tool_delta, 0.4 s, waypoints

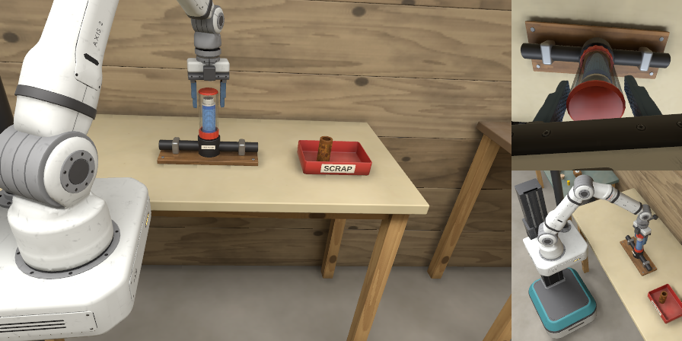R -116 376 990, 0 100 0, 98 0 20, 67. Base. Camera 552, 3 52 86, 100 -5 0

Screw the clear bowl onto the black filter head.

R501499500500501406500 B500500500
